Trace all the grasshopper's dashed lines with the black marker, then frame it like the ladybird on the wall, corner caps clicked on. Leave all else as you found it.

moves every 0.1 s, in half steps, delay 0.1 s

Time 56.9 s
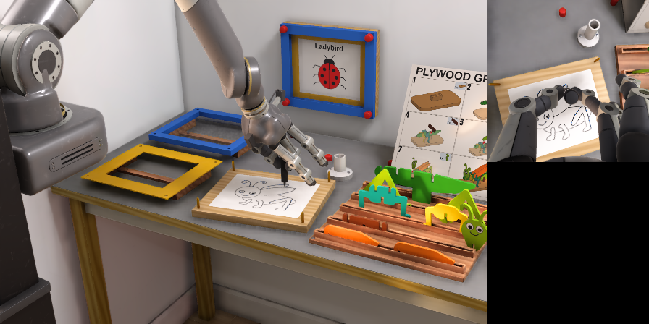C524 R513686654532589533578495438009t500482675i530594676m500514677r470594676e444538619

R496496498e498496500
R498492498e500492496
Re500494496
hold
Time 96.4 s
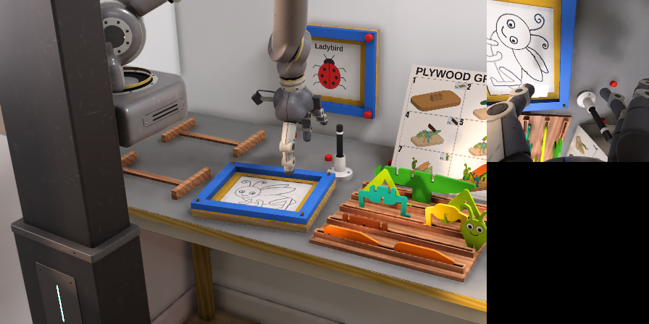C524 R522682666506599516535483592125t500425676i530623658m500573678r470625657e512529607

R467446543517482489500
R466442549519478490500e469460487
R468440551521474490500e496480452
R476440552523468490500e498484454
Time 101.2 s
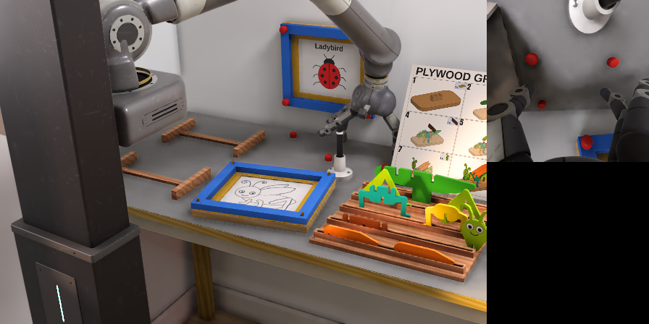C524 R573696703497598520411488543125t500425676i530623658m500573678r470625657e513568643

R527500530517478487500
R526500526515480487500
R522502522513482489500
R518502519511486491500
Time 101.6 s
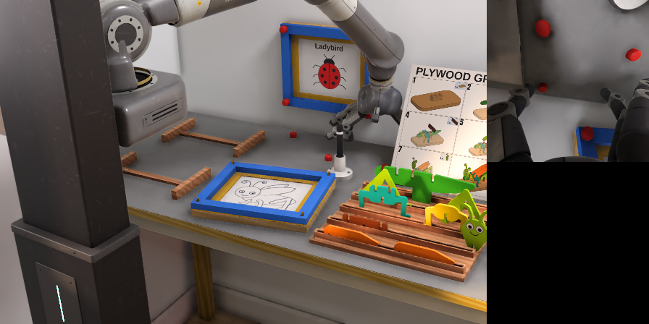C524 R578696708502596529405493529125t500425676i530624658m500573678r470625657e515570640

R513500513507490493500
R509498509505494494500
R504500506
R500500502502498500500
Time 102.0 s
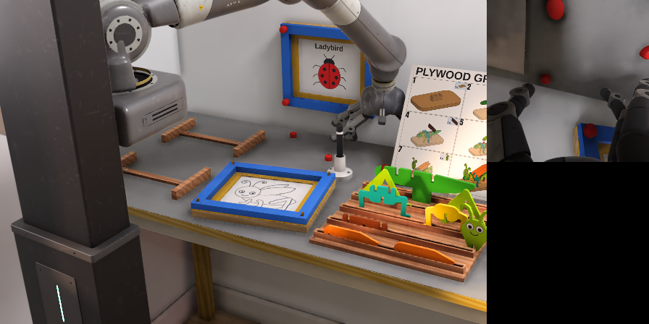C524 R581697711504594534403496522125t500425676i530624658m500573678r470625657e517572638

R500500500
hold
hold
hold
R498512500
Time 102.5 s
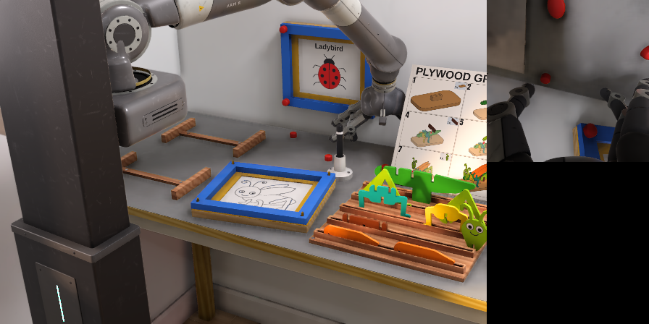C524 R581697711504594535402496521125t500425676i530624658m500573678r470625657e517573637

R496522500
R490522499
R484512499
R478504500
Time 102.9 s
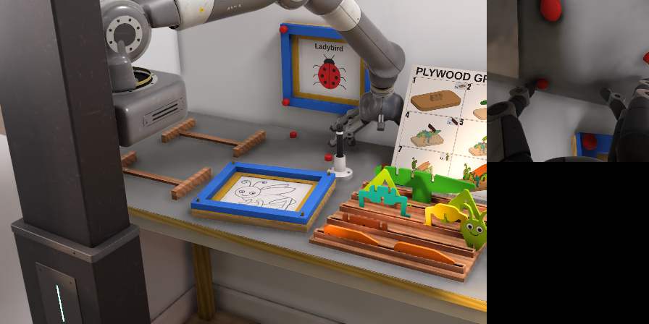C524 R579701711503594535402496521125t500425676i530623658m500573678r470625657e517575637

R474500502
R474500502
R474500500
R474500500
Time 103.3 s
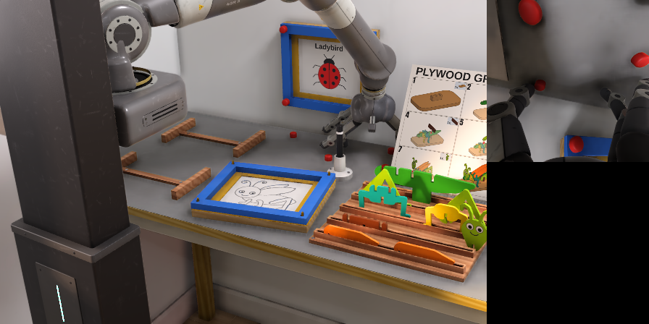C524 R574701711504594535402496522125t500425676i530623658m500573678r470625657e517571638

R474500502
R474500502
R474498502
R476500502
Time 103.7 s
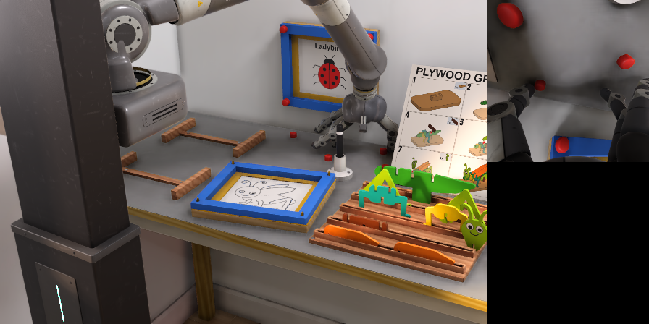C524 R569701712504594535402496521125t500425676i530623658m500573678r470625657e516567638

R480500502
R492492501
R502482500
R504472500
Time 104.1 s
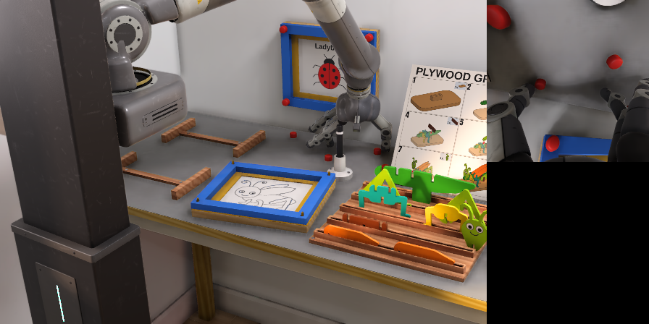C524 R565700712504594535402496522125t500425676i530624658m500573678r470625657e515564638

R500468498
R500476500
hold
hold
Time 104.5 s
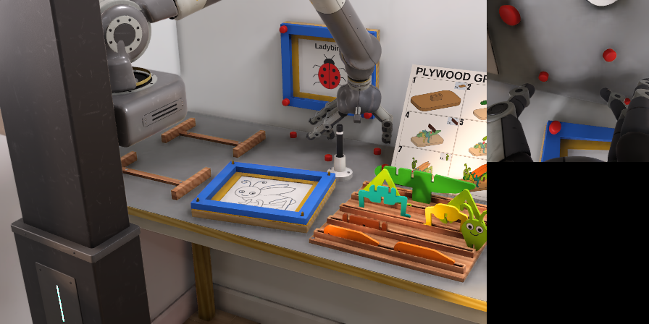C524 R566694712504594535402496522125t500425676i530624658m500573678r470625657e514560637

hold
R500498500t500506500i500501499m500496500
R500496500t500514500m500488500
Rt500513500m500488500
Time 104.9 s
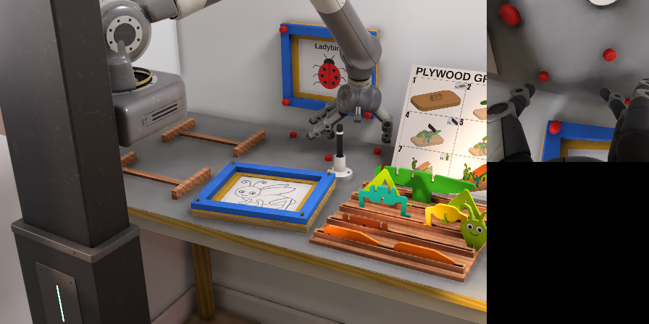C524 R566694712504594535402496521121t500427676i530623658m500571678r470625657e514560637

Rm500488500
Rm500488500
Rt500503500m500488500
Rt500505500m500488499
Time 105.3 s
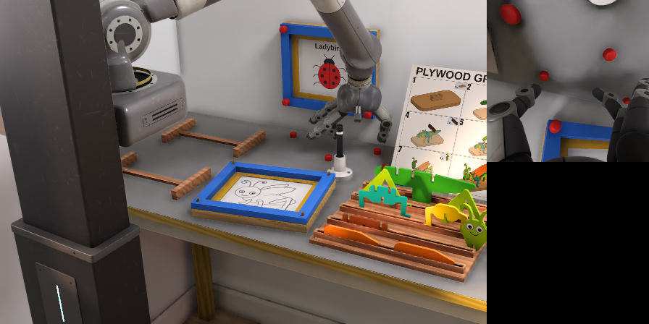C524 R566694712504594535402496521093t500437676i530623659m500554678r470625657e514560637

Rt500508500m500488493
R500502500t500510500m500488488
Rt500510500m500487484e497496508
Rt500509498m500489488e499494510
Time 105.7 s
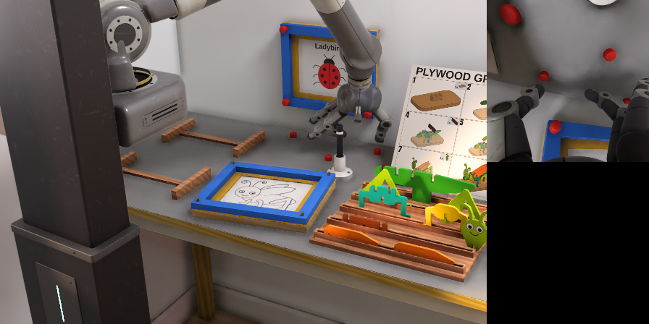C524 R566694712504594535402496522071t500445676i530623659m500539669r470625657e514560637

Rt500511490m500490493e502494506
Rt500512486m500491498e506496502
Rt500512484m500495500e506494502
Rt500511489m500496500e504494504
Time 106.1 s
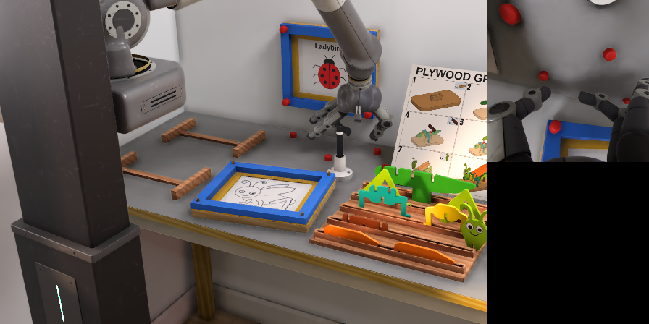C524 R566694712503594535402496521045t500459666i530623659m500527660r470625657e515559639

Rt500508494e504496504
Rt500506498e504496500
Rt500505500e502496500
R500498500t500505501e500494502
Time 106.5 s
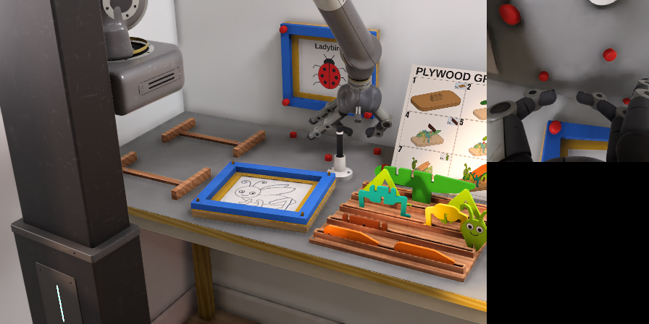C524 R566694712503594535402496521032t500470657i530623659m500525660r470625657e516558640

Ri500503497e500496502
R500498500
Re500498500
hold
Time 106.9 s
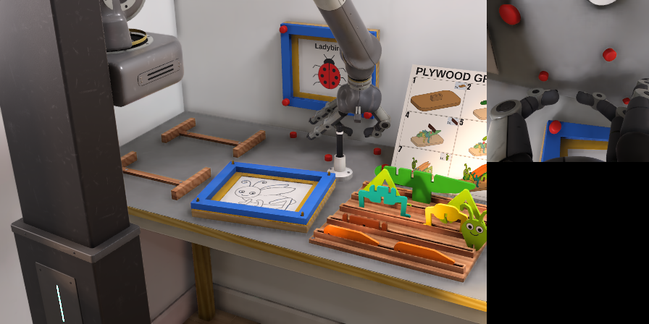C524 R566694712504594535402496521028t500473658i530622659m500525660r470625657e516557640

hold
hold
R498488496500506498500
R497474490500514498500
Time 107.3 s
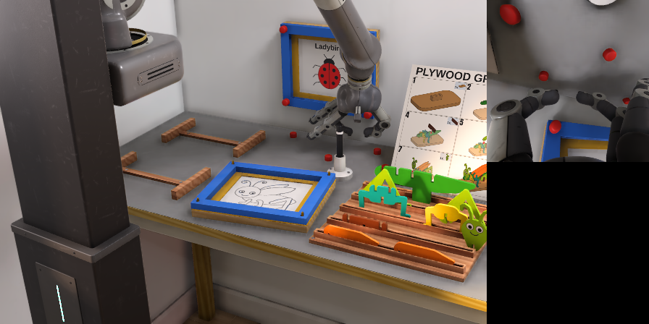C524 R566694712504594535403496522028t500473658i530622659m500525660r470625657e516557640

R495460486500520498500
R497454482500524496500
R508462481500526496500
R523480482500524496500
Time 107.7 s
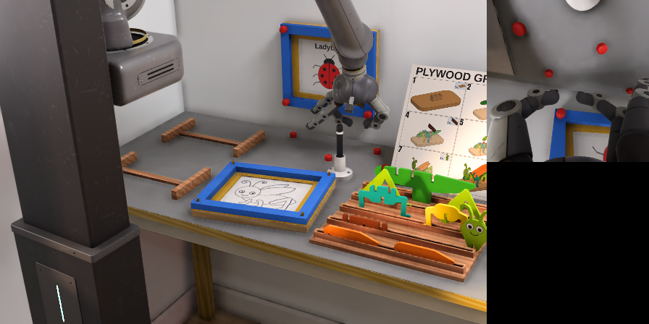C524 R566685708512593534407499537028t500473658i530622659m500525660r470625657e514546641

R535510489498514498500
R542536495
R532552495500500500500
R519552492
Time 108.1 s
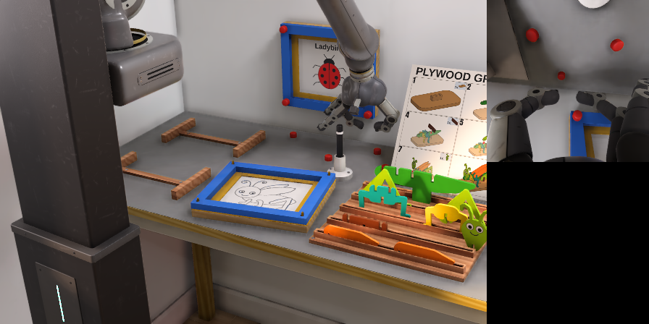C524 R574691706516594532411499546028t500473658i530622659m500524660r470625657e514551642

R509540493
R506528496
R504514498
hold
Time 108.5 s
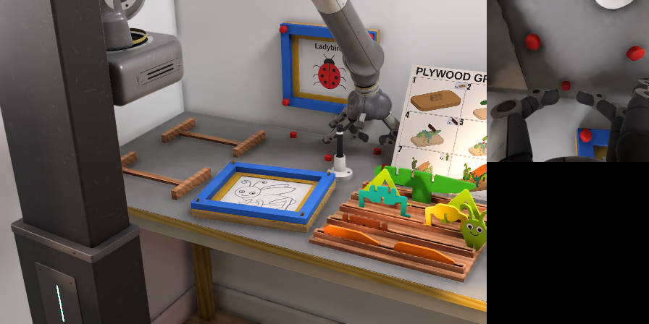C524 R575698705516593532411500546028t500473658i530622659m500524660r470625657e515558641

R500498500
hold
R500502502
R502508506
R505518510
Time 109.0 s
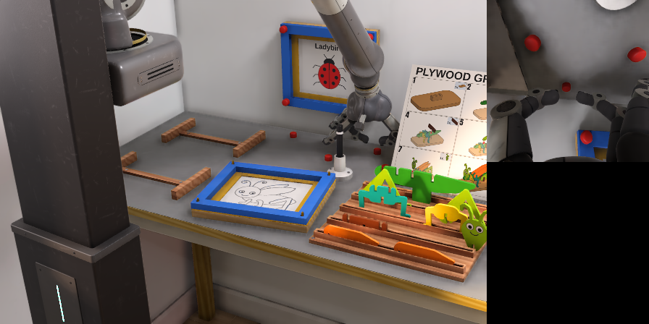C524 R576698705516593532411500546028t500473658i530622659m500524660r470625657e515559641

R507522513
R507524513
R507522513
R505520512t500503500i500502498m500496500
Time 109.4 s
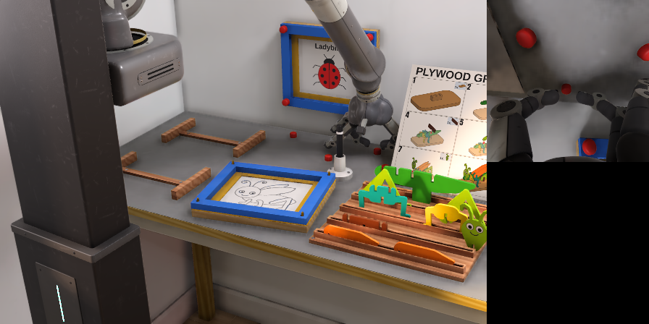C524 R577702708516593532411500546028t500473658i530622659m500524660r470625657e514565642

R503512508t500504500m500495500
R502504504m500495500
Rt500504500m500495500
Rm500495500
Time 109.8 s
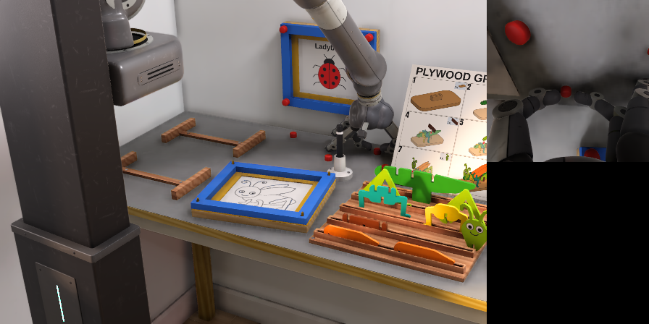C524 R578705709516593532411499545021t500476658i530622659m500520660r470625657e514570643

Rt500503500m500495500
Rt500504500m500495500
Rt500504500m500495500
Rt500500499m500499500
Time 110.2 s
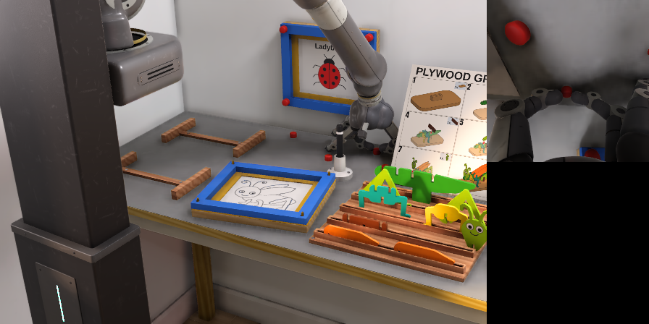C524 R578705709516593532411499545013t500479659i530622659m500515660r470625657e514570643

Rt500502498i500501499m500494497r500497502
Rt500505496i500497502m500490494r500493506
R500500498t500508495i500493506m500487492r500493506
R495486490i500491507r500492506
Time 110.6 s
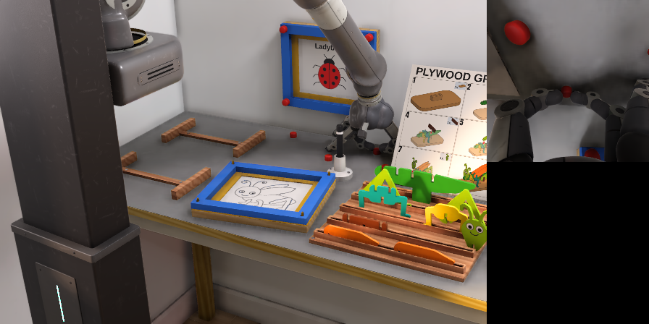C524 R577705709515593532411499546012t500479658i530620661m500514660r470620661e514569643

R491468483t500510495i500490507m500486492r500492506
R487448483i500492506r500492506
R483434487i500492505r500492505
R480432498i500492505r500492505
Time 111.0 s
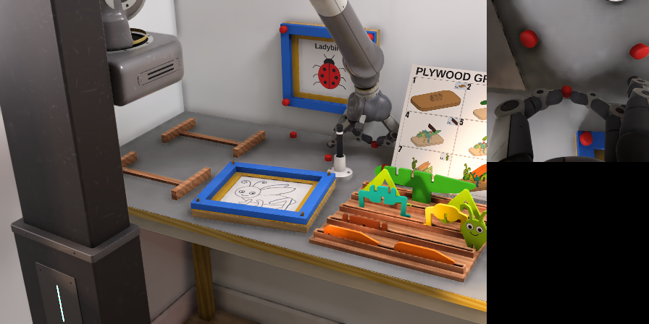C524 R575696706516593532411500546012t500479659i530611668m500514660r470612667e515560642

R472436504i500496502r500492505
R458442501498502500500i500496502r500492505
R445446492498506500500i500496502r500492505
R438450475500516500500i500495503r500494503
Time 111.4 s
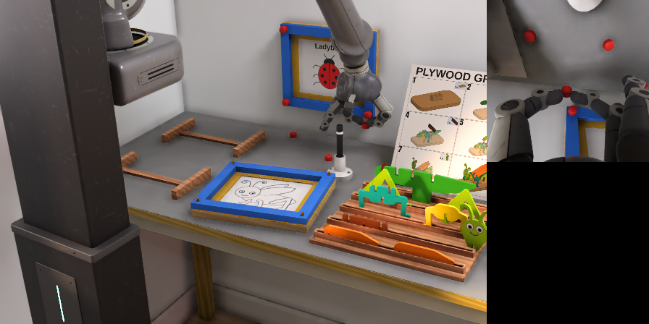C524 R566681706517593531412500548012t500479659i530603673m500514660r470601674e511538642

R434454457500526502500i500495502
R435456443500532502500
R435456437498536500500m500486493r500498500
R436460435498536500500i500496501r500498501
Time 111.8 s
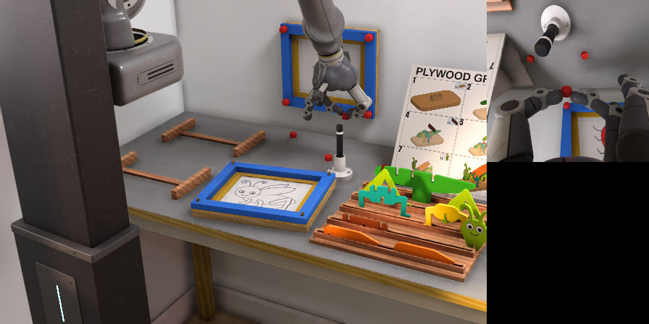C524 R552671694524593527425500567012t500479659i530598675m500514660r470597676e502520642

R438466435498536502500
R446480430498536502500e466454499
R456496427498536500500e483470493
R470526426498534500500e509500491
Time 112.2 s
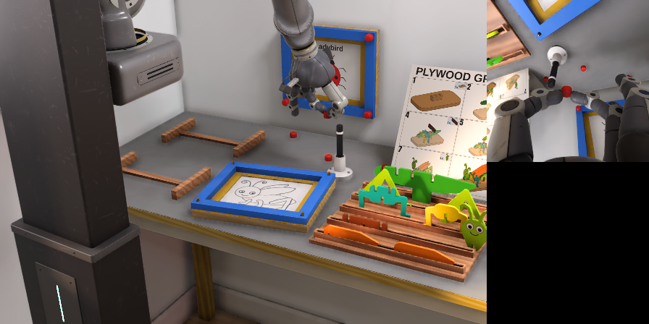C524 R541666680530593521443500582012t500479659i530594676m500514660r470595676e495510641

R486552427500530500500e533530489
R503570436500524500500e551552486
R512576445500518500500e557564483
R511570459500514502500e549562484
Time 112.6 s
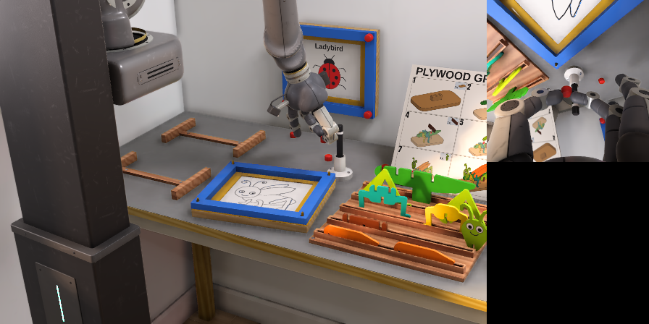C524 R540680664534593513464500593012t500479659i530594676m500514660r470595676e505519637

R508560471500510500500e539556487
R505546486
R502532494
R500516498
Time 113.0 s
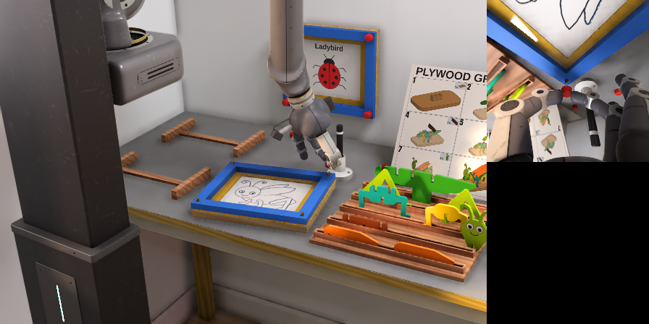C524 R541690660534593512468500595012t500479659i530594676m500514660r470595676e511528636

R500504500
hold
hold
R500508500t500514492i500502500m500480488r500501499
R500516498t500516490m500476484
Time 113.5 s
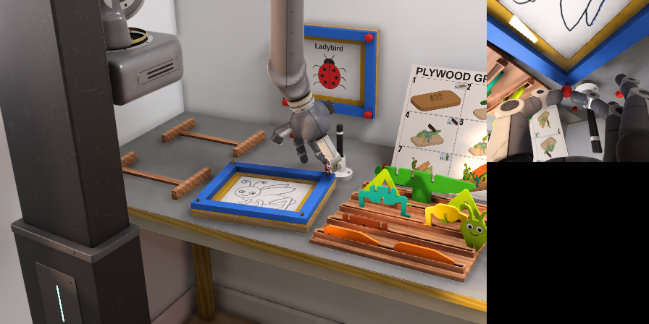C524 R541692660534593512468500595012t500479659i530594676m500514660r470595676e512530636

R498518498t500517489i500501500m500474483r500500499
R500518500t500518489i500499500r500499500
R500520500
R500520500
